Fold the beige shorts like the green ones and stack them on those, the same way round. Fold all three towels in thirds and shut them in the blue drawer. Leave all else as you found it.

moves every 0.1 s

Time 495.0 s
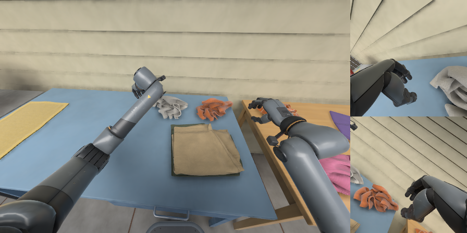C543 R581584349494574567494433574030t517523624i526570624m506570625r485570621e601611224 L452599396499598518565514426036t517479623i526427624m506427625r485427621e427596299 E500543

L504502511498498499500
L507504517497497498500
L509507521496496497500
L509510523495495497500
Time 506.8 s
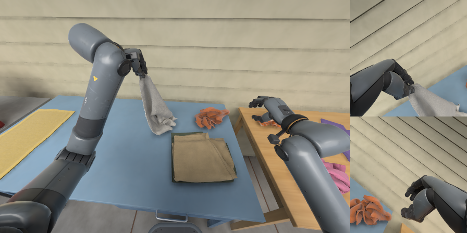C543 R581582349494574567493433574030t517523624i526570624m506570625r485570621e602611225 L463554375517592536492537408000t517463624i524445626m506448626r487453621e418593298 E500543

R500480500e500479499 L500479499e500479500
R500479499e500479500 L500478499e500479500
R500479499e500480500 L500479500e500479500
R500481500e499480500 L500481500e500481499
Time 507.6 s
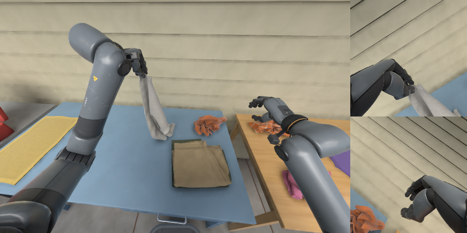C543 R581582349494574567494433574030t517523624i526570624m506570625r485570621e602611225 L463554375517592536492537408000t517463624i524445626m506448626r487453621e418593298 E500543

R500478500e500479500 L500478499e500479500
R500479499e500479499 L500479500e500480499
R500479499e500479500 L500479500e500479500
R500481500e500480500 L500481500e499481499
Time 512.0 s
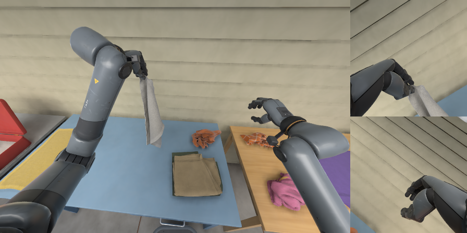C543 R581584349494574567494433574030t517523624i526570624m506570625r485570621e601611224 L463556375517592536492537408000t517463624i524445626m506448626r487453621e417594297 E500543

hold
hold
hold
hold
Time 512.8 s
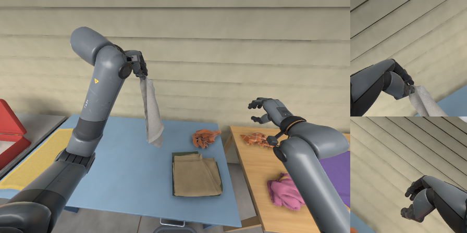C543 R581584349494574567494433574030t517523624i526570624m506570625r485570621e601611224 L463556375517592536492537408000t517463624i524445626m506448626r487453621e417594297 E500543

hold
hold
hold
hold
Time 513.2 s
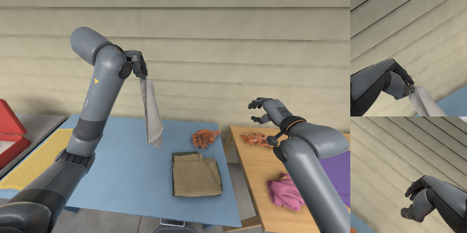C543 R581584349494574567494433574030t517523624i526570624m506570625r485570621e601611224 L463556375517592536492537408000t517463624i524445626m506448626r487453621e417594297 E500543

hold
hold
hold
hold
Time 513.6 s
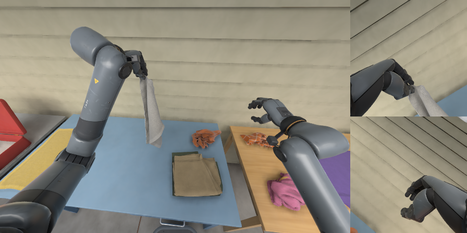C543 R581584349494574567494433574030t517523624i526570624m506570625r485570621e601611224 L463556375517592536492537408000t517463624i524445626m506448626r487453621e417594297 E500543

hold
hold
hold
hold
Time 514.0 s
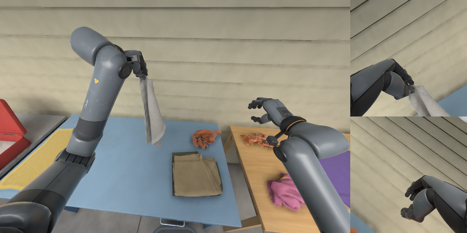C543 R581584349494574567494433574030t517523624i526570624m506570625r485570621e601611224 L463556375517592536492537408000t517463624i524445626m506448626r487453621e417594297 E500543

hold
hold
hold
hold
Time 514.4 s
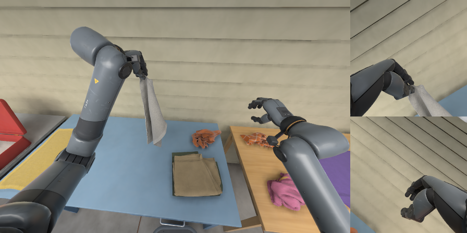C543 R581584349494574567494433574030t517523624i526570624m506570625r485570621e601611224 L463556375517592536492537408000t517463624i524445626m506448626r487453621e417594297 E500543

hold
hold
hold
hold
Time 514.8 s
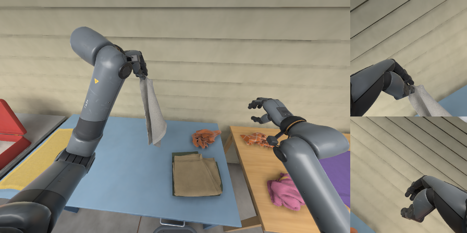C543 R581584349494574567494433574030t517523624i526570624m506570625r485570621e601611224 L463556375517592536492537408000t517463624i524445626m506448626r487453621e417594297 E500543

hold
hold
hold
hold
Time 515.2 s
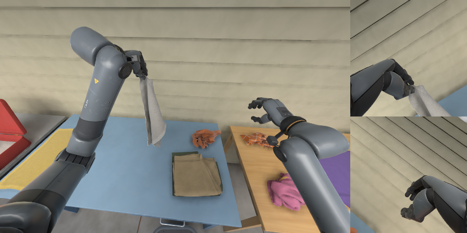C543 R581584349494574567494433574030t517523624i526570624m506570625r485570621e601611224 L463556375517592536492537408000t517463624i524445626m506448626r487453621e417594297 E500543

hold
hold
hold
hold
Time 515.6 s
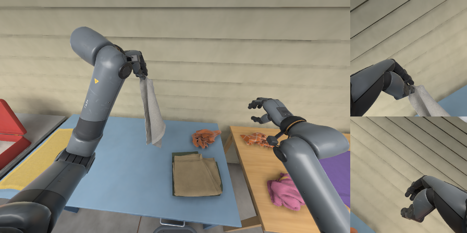C543 R581584349494574567494433574030t517523624i526570624m506570625r485570621e601611224 L463556375517592536492537408000t517463624i524445626m506448626r487453621e417594297 E500543

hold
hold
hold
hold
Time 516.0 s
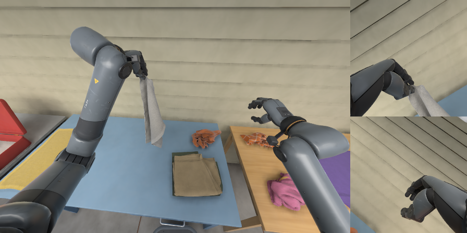C543 R581584349494574567494433574030t517523624i526570624m506570625r485570621e601611224 L463556375517592536492537408000t517463624i524445626m506448626r487453621e417594297 E500543

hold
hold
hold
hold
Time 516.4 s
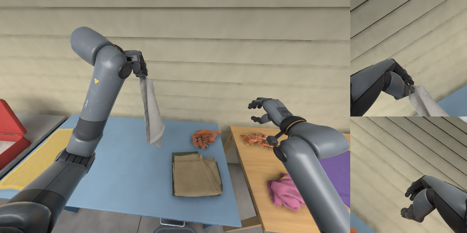C543 R581584349494574567494433574030t517523624i526570624m506570625r485570621e601611224 L463556375517592536492537408000t517463624i524445626m506448626r487453621e417594297 E500543

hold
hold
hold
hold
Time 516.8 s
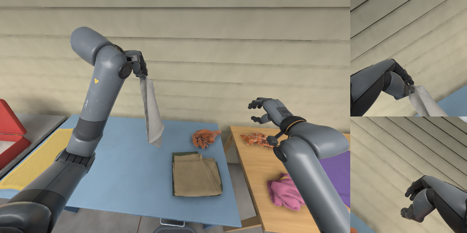C543 R581584349494574567494433574030t517523624i526570624m506570625r485570621e601611224 L463556375517592536492537408000t517463624i524445626m506448626r487453621e417594297 E500543

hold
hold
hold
R494503501498498502500t500497500i500503500m500503500r500504500 L500500499500501500500
R488506503496496505500t500491500i501509500m500509500r499509500 L500500498500503500500
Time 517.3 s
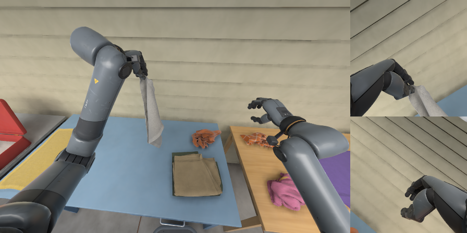C543 R580585350492575566493434575031t517523624i526570624m506571625r485570621e601611224 L463556375517592536491537408000t517463624i524445626m506448626r487453621e417594297 E500543

R481510506494493508500t500486500i501514500m500514500r499514500 L500499498500506500500
R476512508493491510500t500485500i501515500m500515500r499515500 L499499498500507500500
R472514509492491511500 L499499498500508499500
R472514509492491512500 L499500498500508499500
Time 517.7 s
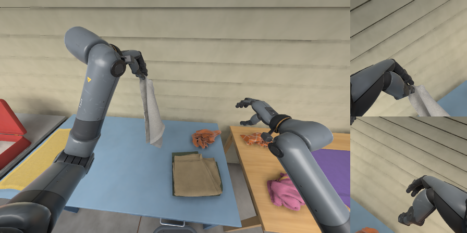C543 R570590352475579556493441580063t517507624i527587625m506587625r484587621e603610229 L463556374521592534483537409000t518463624i524445626m506448626r487453621e417595296 E500543

R471515509492490512500m500501500 L500500498500508500500
R471515509492490512500 L500499498501508500500
R472514509492491511500 L499499498501507500500
R471514510492491511500 L499499498500507500500
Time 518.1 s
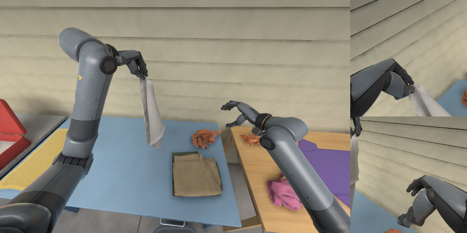C543 R556597356454579540490450586066t517505624i527588624m506588625r484588621e604610237 L463556373525591532472538412000t518463624i524445626m506448626r487453621e416596295 E500543

R470515511491491511500 L499500498499509500500
R469515511490492511500 L499500498500510500500
R468515511490493512500 L499499498500510500500
R468515512490493512500 L499499499500510500500
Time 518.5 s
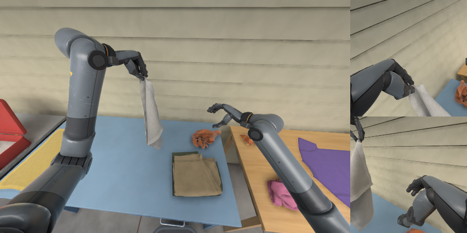C543 R542603360437574522487461591066t517505624i527588624m506588625r484588621e603611247 L463556372529592528460538416000t518463624i524445626m506448626r487453621e415595295 E500543

R468516512491492511500 L499499499500510500500
R467516512491492511500 L499500498500510500500
R467516513490493512500 L500500498500510500500
R468515512490493511500 L499499499500510500500
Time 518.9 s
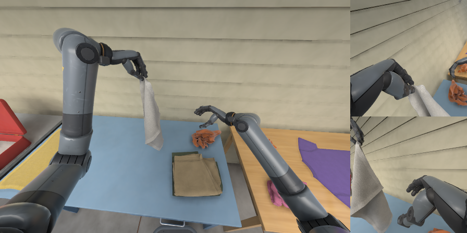C543 R527610365423564503481473594066t517505624i527588624m506588625r484588621e597613258 L463556371533592523448538424000t518463624i524445626m506448626r487453621e415594296 E500543

R473512510492494509500 L500499499500508500500
R480509507495496506500 L500500499500505500500
R490505504498499503500 L500500499500503500500
hold
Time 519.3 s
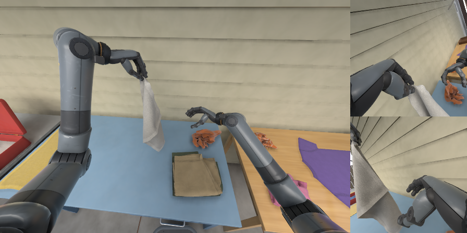C543 R518614367418556493477479595066t517505624i527588624m506588625r484588621e592614264 L463556371535592520441538429000t518463624i524445626m506448626r487453621e415593296 E500543

R501499499500500500500
hold
hold
hold
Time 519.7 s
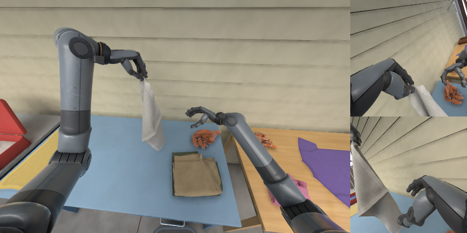C543 R518614368418556493477479595066t517505624i527588624m506588625r484588621e592614265 L463556371535592520441538429000t518463624i524445626m506448626r487453621e415593296 E500543

hold
hold
L500499499
hold
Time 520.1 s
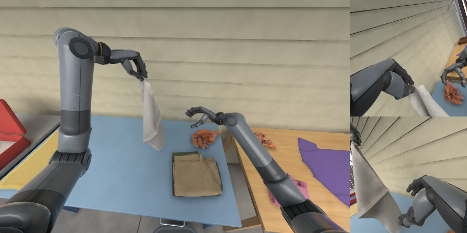C543 R518614368418556493477479595066t517505624i527588624m506588625r484588621e592614265 L463556371535592520441538429000t518463624i524445626m506448626r487453621e415593296 E500543

hold
hold
hold
R500499499
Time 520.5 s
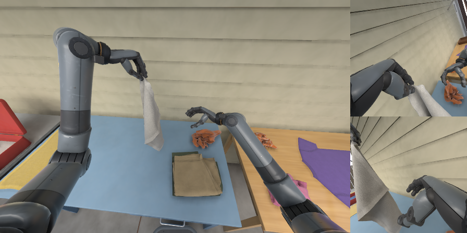C543 R518614368418556493477479595066t517505624i527588624m506588625r484588621e592614265 L463556371535592520441538429000t518463624i524445626m506448626r487453621e415593296 E500543

hold
hold
hold
hold
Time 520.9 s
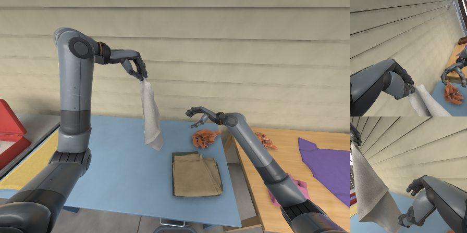C543 R518613367418556493477479595066t517505624i527588624m506588625r484588621e592614265 L463556371535592520441538429000t518463624i524445626m506448626r487453621e415593296 E500543

R500500500
hold
hold
hold
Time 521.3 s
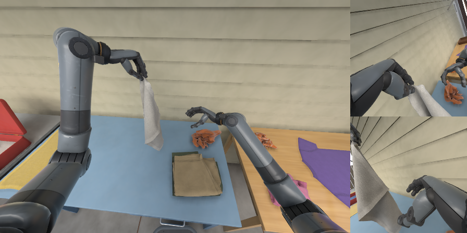C543 R518613367418556493477479595066t517505624i527588624m506588625r484588621e592614265 L463556371535592520441538429000t518463624i524445626m506448626r487453621e415593296 E500543

hold
hold
hold
hold
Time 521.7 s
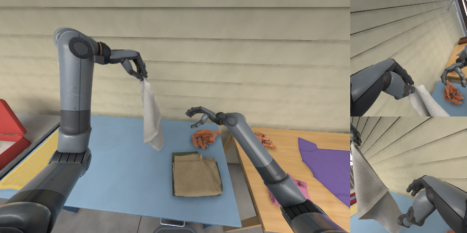C543 R518613367418556493477479595066t517505624i527588624m506588625r484588621e592614265 L463556371535592520441538429000t518463624i524445626m506448626r487453621e415593296 E500543

hold
hold
hold
hold
R498500500499499501500t500503500i500496500m500497500r500498500 L500500500500503500500
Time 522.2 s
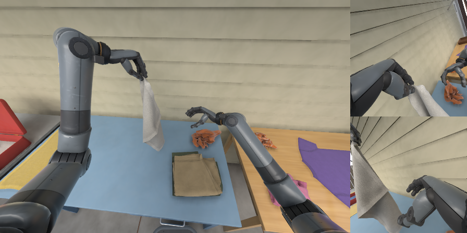C543 R518613367418556493477479595066t517505624i527588624m506588625r484588621e592614265 L463556371535592520441538429000t518463624i524445626m506448626r487453621e415593296 E500543

R496500501498498503500t500509500i499491500m500492500r501492500 L500499500500506501500
R494501502497498505500t500503500i500498500m500499500r501493500 L500499501500509501500
R493501503496497505500t501512499i500494500m500497499r501493500 L500499501499511501500
R492500502496496506500t500503500m500496500r500498500 L499500500499512501500
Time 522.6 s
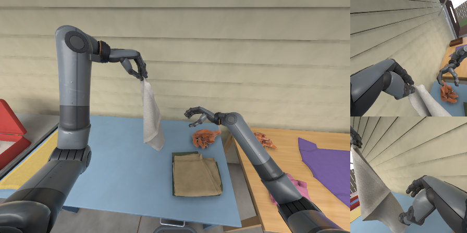C543 R516614368415551487475482595055t517512623i527583625m506584624r484581621e590614267 L463555371536592515432536436000t518463624i524445626m506449626r487453621e415591298 E500543

R491500502496496506500t500504500i500495500r500496500 L499499500499512502500
R491500502496496506500t500501500i500497500m500496500 L500499500499512502500
R491500502495496506500t500507500i500496500m500499500 L500499501499513501500
R491500501495496506500t501517497i499491499m500496499 L500500501499513501500
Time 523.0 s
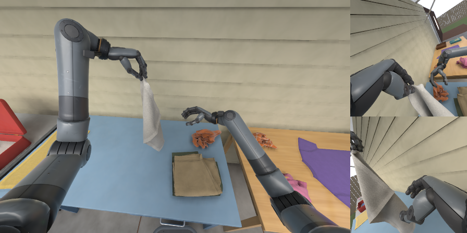C543 R512613369412542479471486595044t517517623i526577625m506579624r485577621e587614271 L463555371536593506420534450000t519463624i524445626m506449626r487453621e416586301 E500543

R491500501496496506500t500502500i500498500m500499500 L500499501499512502500e498486506
R491500502496496506500t500495500i500503500m500499500 L500499501499512502500e494483505
R490499502496496506500 L500499500499512502500
R490499501496497505500 L500500500500512502500e496483505
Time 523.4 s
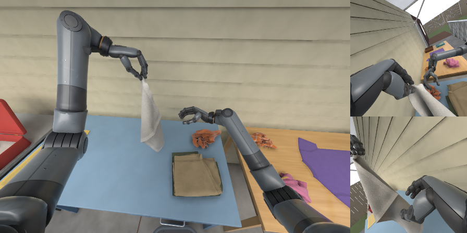C543 R508613369410532471466489593041t517519623i526576624m506577624r485577621e583614274 L463555371534594498412531465000t519463624i524445626m506449626r487453621e415580304 E500543

R490500500495498504500 L501500500500513501500e494482504
R490499500496498504500 L501499500500513501500e494480504
R490499500496498504500 L500499500500512502500e496479505
R489499499496497504500 L500500501500512502500e497479504
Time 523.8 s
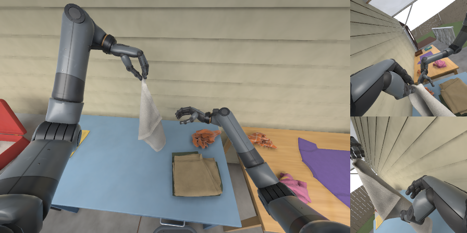C543 R503613369409524466463493593044t517517623i526577624m506577624r485577621e580615277 L463555371531595492406529483000t519463624i524445626m506449626r487453621e413571305 E500543

R489499498495497504500 L501500501500512502500e500479505
R490498498496498504500 L501499500500512502500e501478505
R489498497496498504500 L501499500500512502500e503477506
R489498497496498504500 L500500500500512502500e505479505
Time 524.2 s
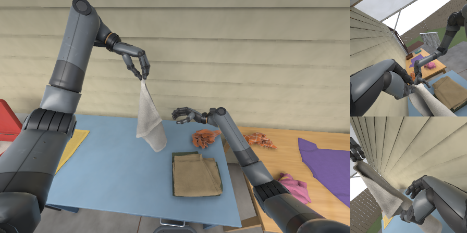C543 R498612368409516461460497592044t517517623i526577624m506577624r485577621e577615278 L463555371526596487404526501000t519463624i524445626m506449626r487453621e413562307 E500543

R489499497496498504500 L501500500500512501500e507479506
R491499498496498504500 L501499500500510501500
R493499498 L500499500500507501500e506488503
R497499499499500501500 Lt502470486
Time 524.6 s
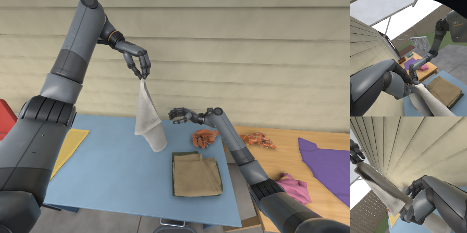C543 R494611367410509458457500591044t517517623i526577624m506577624r485577621e574615279 L463555371522596483404525515000t519463624i524445626m506449626r487453621e416555309 E500543

L500500499500501501500
hold
hold
hold
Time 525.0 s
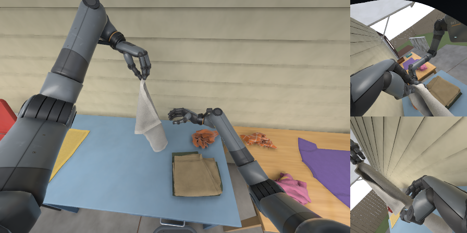C543 R494611367410509458458500591044t517517623i526577624m506577624r485577621e574615279 L463556371521596483404524516000t519463624i524445626m506449626r487453621e416554310 E500543

hold
hold
hold
L500499499
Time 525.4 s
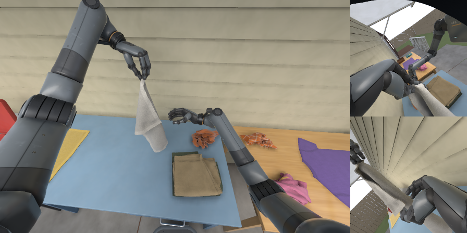C543 R494611367410509458458500591044t517517623i526577624m506577624r485577621e574615279 L463556371521596483404524516000t519463624i524445626m506449626r487453621e416554309 E500543

hold
hold
hold
hold
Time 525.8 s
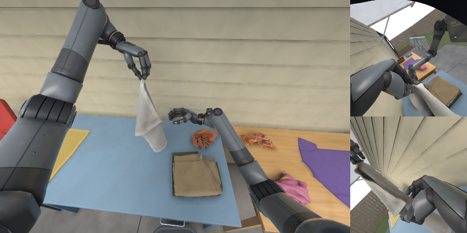C543 R494611367410509458458500591044t517517623i526577624m506577624r485577621e574615279 L463555371521596483404524516000t519463624i524445626m506449626r487453621e416554309 E500543

hold
hold
hold
hold
